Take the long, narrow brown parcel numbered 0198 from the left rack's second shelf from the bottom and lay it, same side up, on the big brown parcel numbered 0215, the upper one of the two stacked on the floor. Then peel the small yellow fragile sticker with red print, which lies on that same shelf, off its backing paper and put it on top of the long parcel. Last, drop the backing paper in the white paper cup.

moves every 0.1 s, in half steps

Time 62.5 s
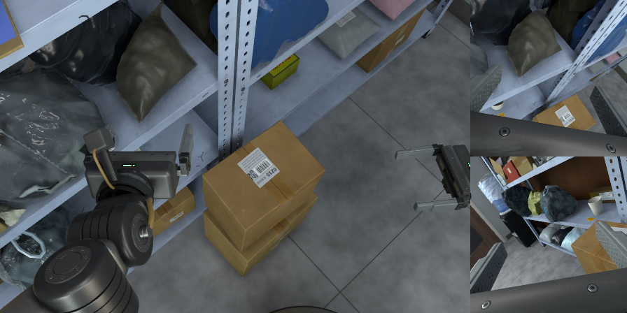C568 R587706327401507491493526596110e685723280 L471656328506550587600491498110e421618226

hold
R500502500 L500502500
R500506500e500506500 L500506500e500506500
R500514500e500514500 L500514500e500514500
R500522500e500522500 L500522500e500522500
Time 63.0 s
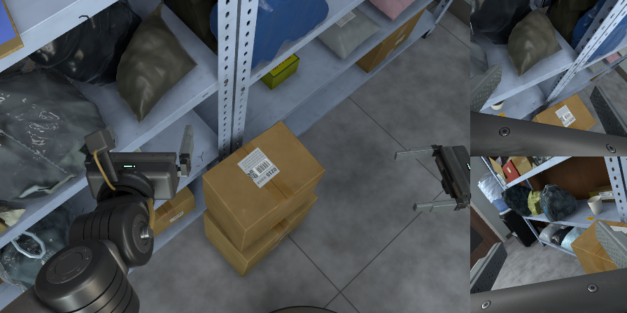C568 R587707327401507491493526596110e685725280 L471657328506550587600491498110e421620226

R500528500e500530500 L500528500e500530500
R500534500e500536500 L500534500e501536498
R500540500e500542500 L500540500e501542498
R500546500e500546500 L500546500e500546500
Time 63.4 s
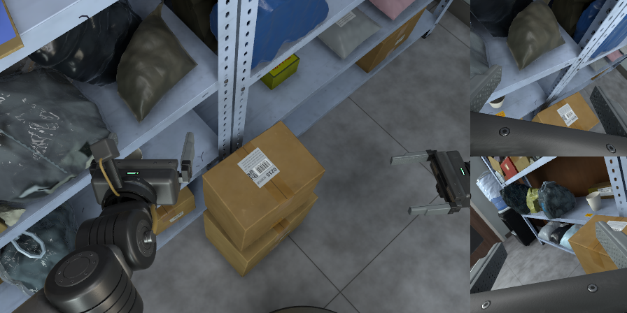C568 R587714327401507491493526596110e685731280 L471664328506550587600491498110e421626226

R500554500e499550497 L500554500e498550503
R500558500e499550497 L500556500e497550505
R500550500e501546498 L500550500e499546502
R500546500e500546500 L501548498e500546500
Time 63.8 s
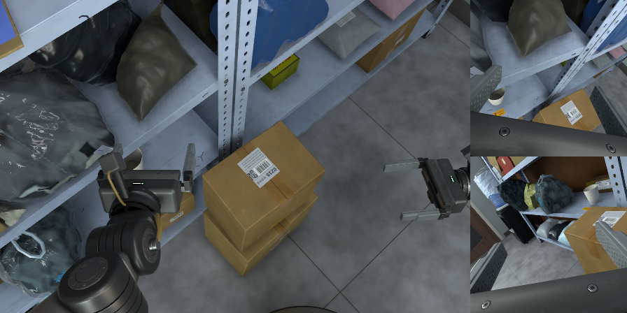C568 R587725327401507491493526596110e685741280 L471675328506550587600491498110e421636227

R500544500e500546500 L501546498e500546500
R500544500e500546500 L500544500e500546500
R500544500e500546500 L499544502e500546500
R500546500e500546500 L500546500e500546500
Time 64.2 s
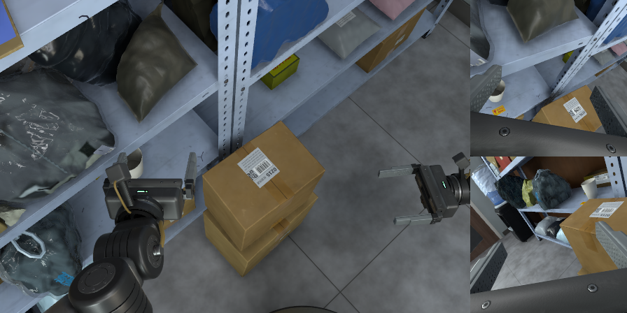C568 R587734327401507491493526596110e685750280 L471684328506550587600491498110e421646227

R500548500e500546500 L500548500e500546500
R500546500e500546500 L500546500e501546498
R500546500e500548500 L500546500e500546500
R500544500e500546500 L501544498e500546500
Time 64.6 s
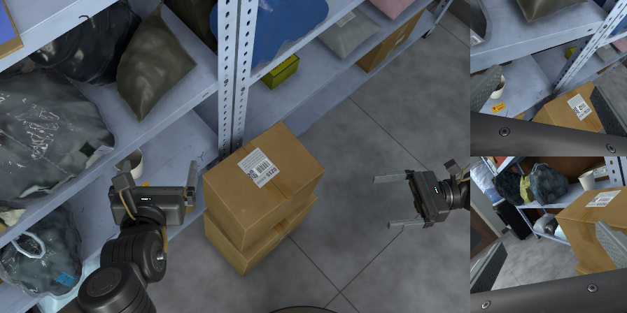C568 R587743327401507491493526596110e685760280 L471693328506550587600491498110e421655227

R500546500e500546500 L501546498e500546500
R500546500e500546500 L500546500e500546500
R500546500e501546498 L500546500e500546500
R500546500e500546500 L500546500e500546500
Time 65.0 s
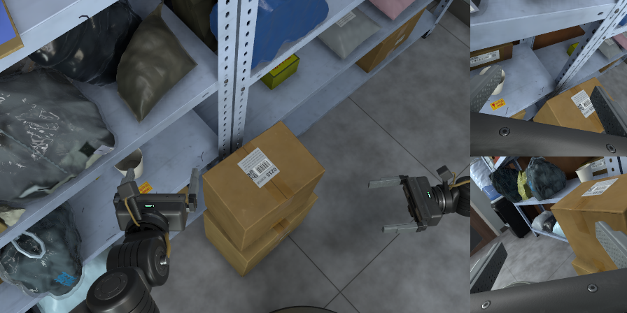C568 R587753327401507491493526596110e685769280 L471702328506550587600491498110e421664227

R500544500e500546500 L500544500e500546500
R500546500e500546500 L500546500e500546500
R501544498e500546500 L500544500e500546500
R501548498e501546498 L500548500e500546500
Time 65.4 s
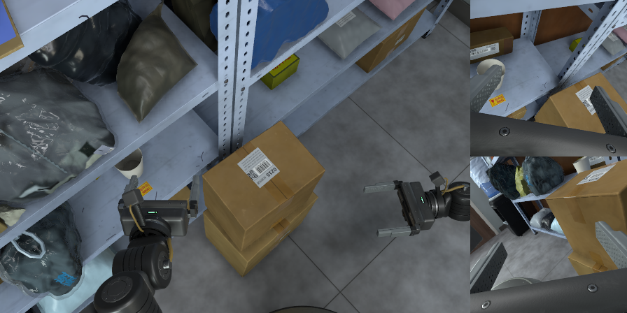C568 R587762327401507491493526596110e685778280 L471712328506550587600491498110e421673227

R500544500e500546500 L500544500e500546500
R500546500e500546500 L500546500e500546500
R500544500e499546502 L500544500e501546498
R500546500e500546500 L500546500e501546498
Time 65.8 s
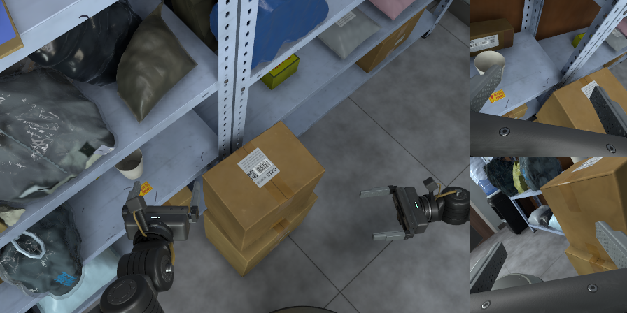C568 R587771327401507491493526596110e685787280 L471721328506550587600491498110e421683227

R500548500e500548500 L500548500e500548500
R500548500e500548500 L500548500e500548500
R500550500e500548500 L500550500e500550500
R500548500e500548500 L500548500e500548500
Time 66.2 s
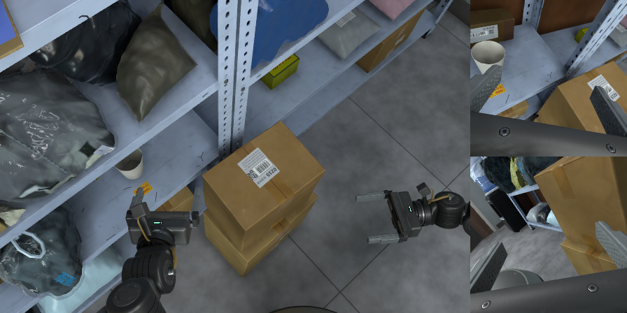C568 R587781327401507491493526596110e685797280 L471730328506550587600491498110e421692227

R500548500e500548500 L500548500e500548500
R500546500e500546500 L500546500e500546500
R500546500e500546500 L500546500e500546500
R500544500e500544500 L500544500e500546500
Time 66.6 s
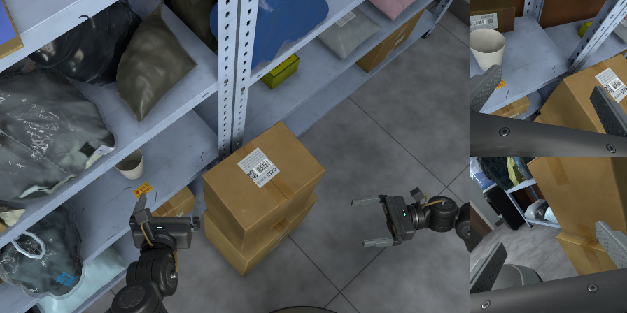C568 R587790327401507491493526596110e685806280 L471740328506550587600491498110e421702227

R500544500e500546500 L501544498e500546500
R500544500e500546500 L501544498e501546498
R500540500e499546502 L500540500e502544497
R500534500e500542504 L500534500e503542495
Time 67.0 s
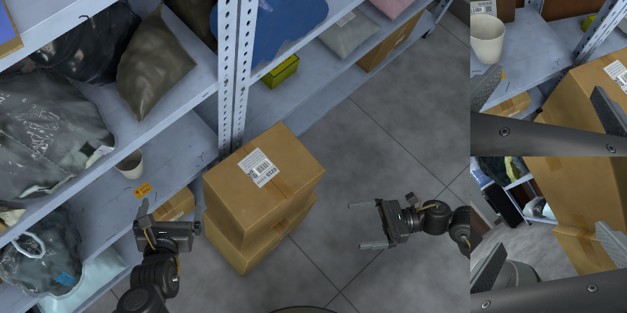C568 R587799327401507491493526596110e685816280 L471749328506550587600491498110e421711226

R500526500e501532503 L500526500e502532497
R500520500e500522500 L500518500e501522498
R500512500 L500510500
hold
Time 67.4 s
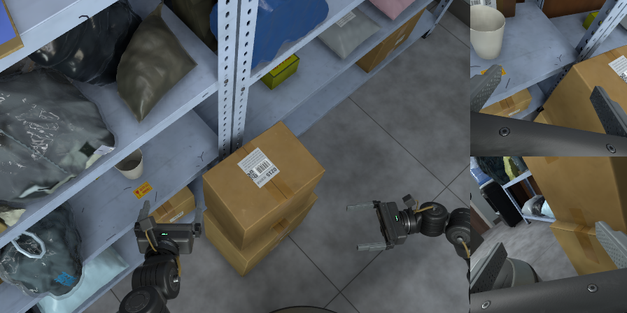C568 R587803327401507491493526596110e685821280 L471753328506550587600491498110e421716226

hold
hold
hold
E499488
E496461
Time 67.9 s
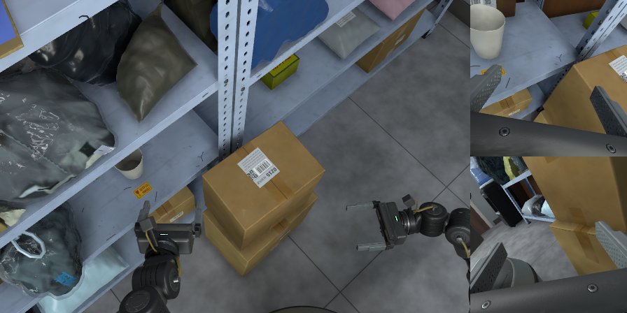C568 R587803327401507491493526596110e685820280 L471753328506550587600491498110e421716226

E492431
E490410
E490411
E493433
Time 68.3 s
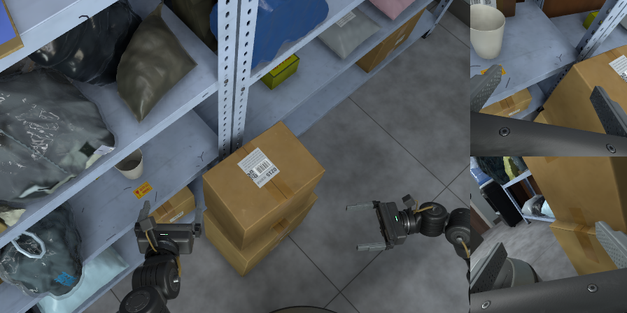C568 R587803327401507491493526596110e685820280 L471753328506550587600491498110e421716226

hold
hold
hold
hold
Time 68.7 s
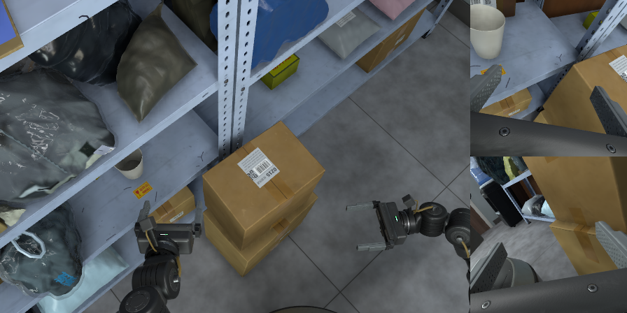C568 R587803327401507491493526596110e685820280 L471753328506550587600491498110e421716226

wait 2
L497500501500500500479
L490498506498498503500
L478496515493494508500
L459490532487488515500
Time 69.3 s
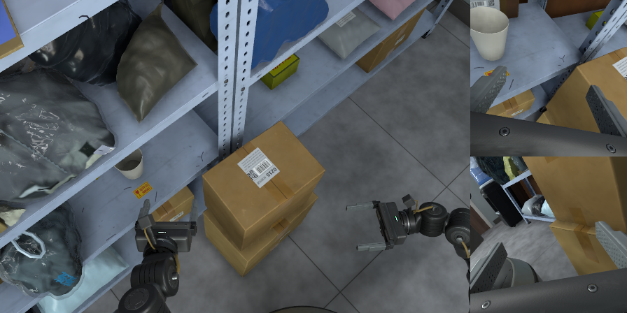C568 R587803327401507491493526596110e685820280 L469752329504551586600494499092e422714227

L440486544483484522500
L421480556479480529500
L406478563479478536500e559444562
L398476566481480540500e546462577
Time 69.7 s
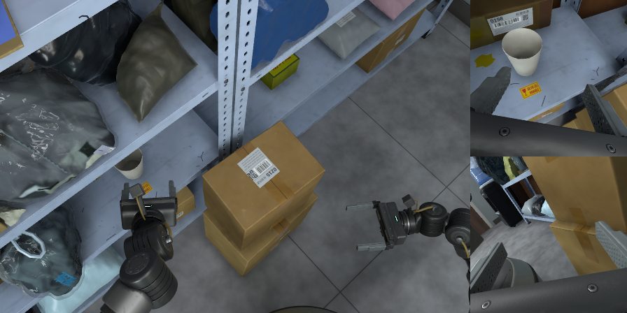C568 R587803327401507491493526596110e685821280 L454749340483561577598513512089e433703235

L393480565487482543500e526486582
L392482563492488546500e516496572
L394488559495492548500e505510563
L405492549497498545500e488524549
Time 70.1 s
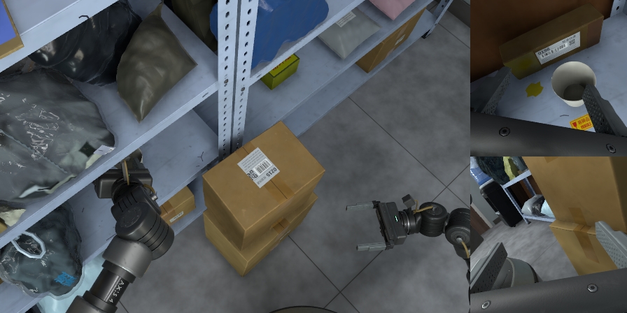C568 R587803327401507491493526596110e685821280 L433745352458558570588543518089e436701249

L419496541501502538500
L442500529502504529500
L465500517503504518500
L484500507501502510500
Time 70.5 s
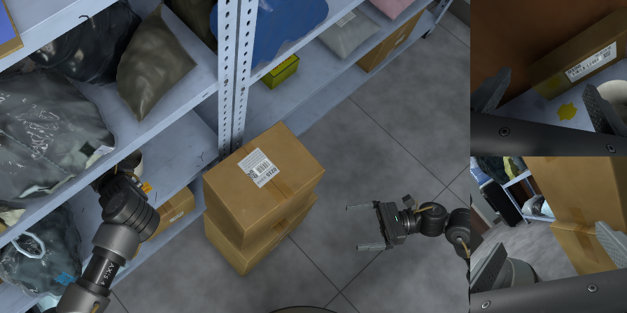C568 R587803327401507491493526596110e685821280 L420745359448548571578560516089e433705254

hold
L500500500
hold
hold
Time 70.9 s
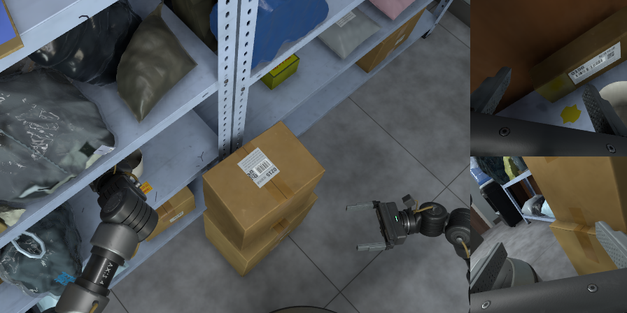C568 R587803327401507491493526596110e685821280 L420745359448547571577562516089e433706254

L493500512502502508500
L483502525504504516500
L471506539506508529500
L467506546508512535500
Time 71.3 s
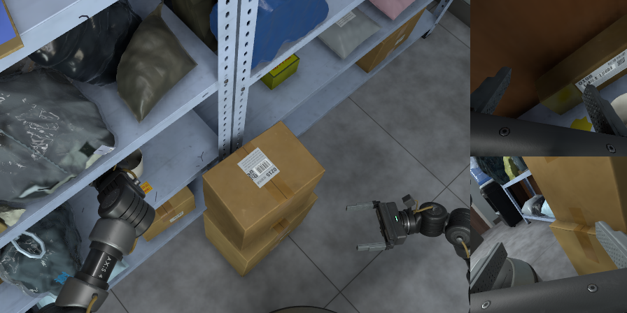C568 R587803327401507491493526596110e685821280 L416746365444537574568571515089e432707256

L466508543503520534500
L468508535498528531500
L476512525491534523500
L486520520488538514500
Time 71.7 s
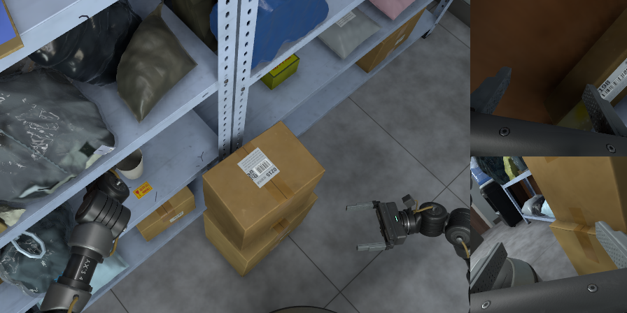C568 R587803327401507491493526596110e685821280 L410748371453530583556583501089e425716255

L498524515484538504500
L505534512479538497500
L508538514474534489500
L507542516471530486500
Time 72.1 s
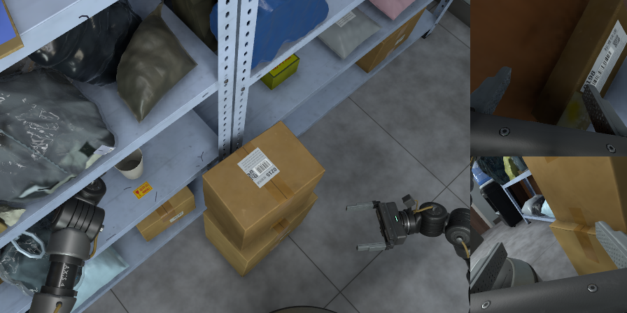C568 R587803327401507491493526596110e685821280 L411755374476545586555579475089e419722252

L505546519468522484500
L502546520463518483500
L500544521462514482500
L496544519462512482500
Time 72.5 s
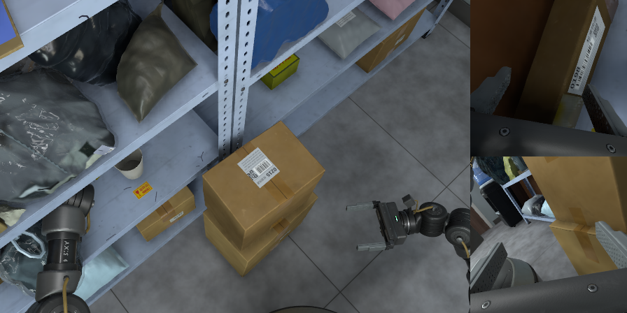C568 R587803327401507491493526596110e685821280 L411764378492566574559563450089e424720262

L495542516465510484500
L498536515469508486500
L497526512474506489500
L498520511481504493500
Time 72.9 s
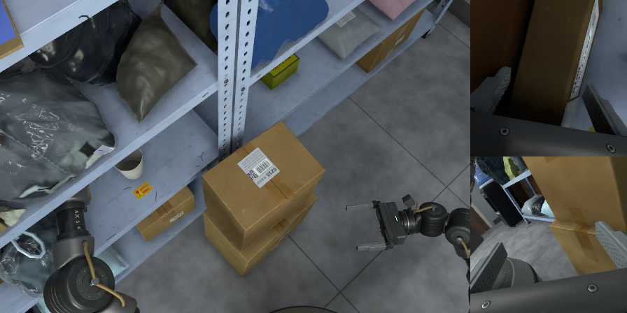C568 R587803327401507491493526596110e685821280 L410771381502581559561546435089e433719277

L498516508485504494500
L499514506487502495500
hold
L499504502
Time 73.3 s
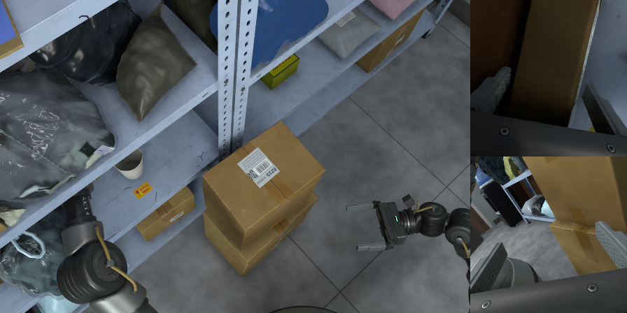C568 R587803327401507491493526596110e685821280 L410773382505584553561540432089e437721285

hold
R500500500
hold
L499504502498500499493
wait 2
L499504502500502500493
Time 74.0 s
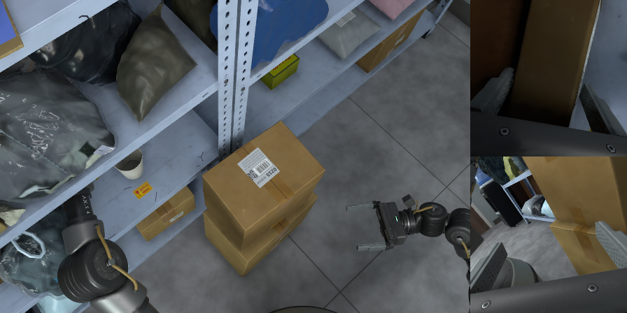C568 R587803327401507491493526596110e685821280 L410773382505585553562539431082e438721285

L500500500500500500493
L500500500500500500493
hold
L499504502502500501493
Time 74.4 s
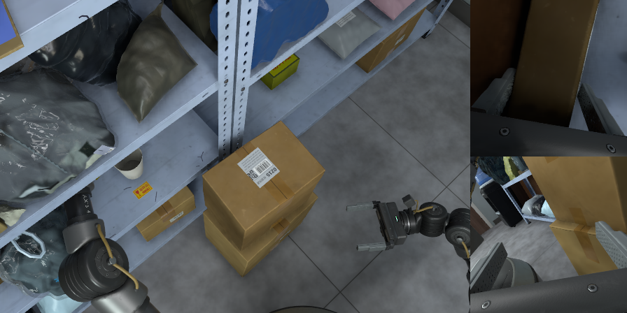C568 R587803327401507491493526596110e685821280 L410773382506585552561538431076e438721286

hold
L497504501502500501493
hold
hold
L501502498
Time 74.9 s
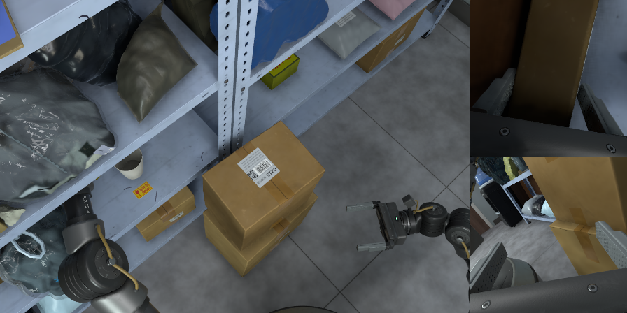C568 R587803327401507491493526596110e685821280 L410773382506585553561539431075e438721285

L504500493
L508498491
L509498489
L510498487500500500493
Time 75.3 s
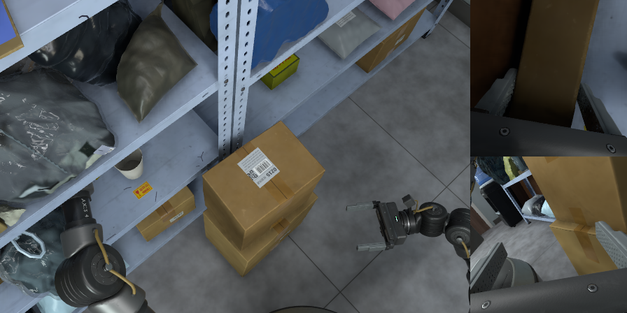C568 R587803327401507491493526596110e685821280 L412771380505585553561539431072e437719283

L509496489502500501493
L509494489504500505500
L508496491506500506493
L508494491506500506500
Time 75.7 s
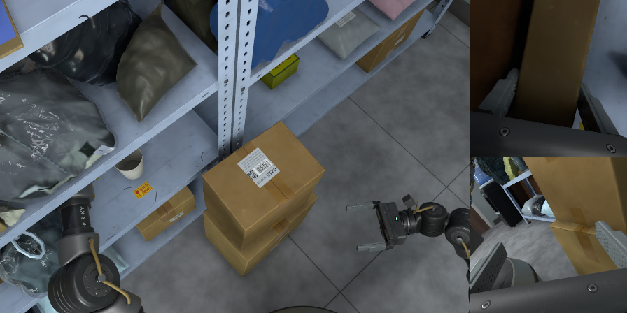C568 R587803327401507491493526596110e685821280 L413770378502583556560544433068e436717278

L507494492506500506500
L508488491513500510500e477498464
L509482489519500515493
L508470486530500520500
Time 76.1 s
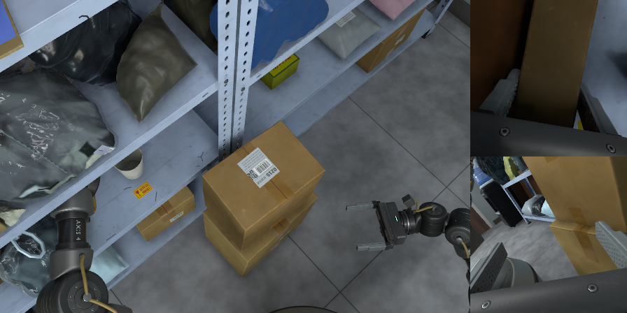C568 R587803327401507491493526596110e685821280 L414768377496577563556554437066e431716271

L507460488539500520500
L505460491538500515500
L500468496528500507492
L501480498515500502500
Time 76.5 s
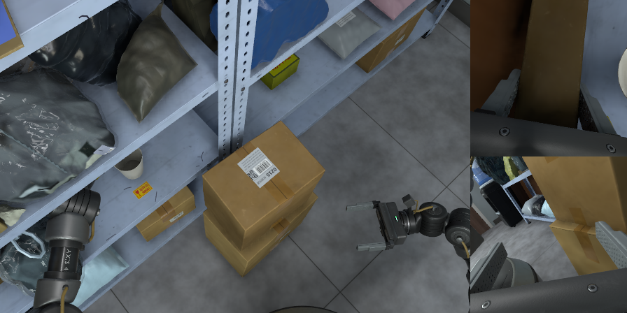C568 R587803327401507491493526596110e685821280 L415762375489561579550572451064e424719258

hold
L500496500503500499500
hold
hold
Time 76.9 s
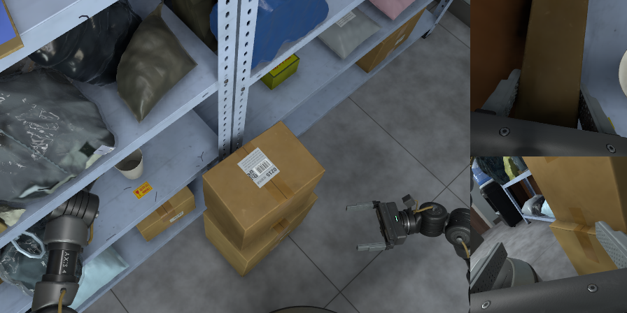C568 R587803327401507491493526596110e685821280 L415761375490560580550572452064e423720257

L501488498508500502500
L502476497517498503500
L514452487528496507500
L530434476532494509500
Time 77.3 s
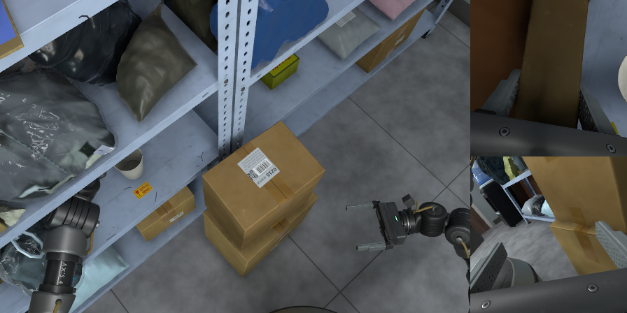C568 R587803327401507491493526596110e685821280 L417755374486548586549579463064e420722253

L549430459526496508500
L563438444513498505500e499486453
L569448436499500502500
L575454435489500498500
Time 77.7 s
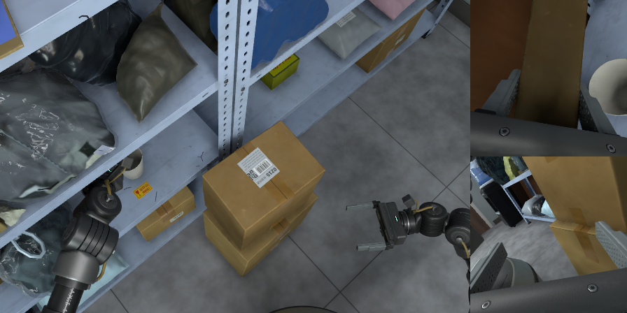C568 R587803327401507491493526596110e685821280 L429743363484542589547583469064e420719243

L578464432481502496500
L582476430478502494500
L583490428475502490500
L586500427472502488500
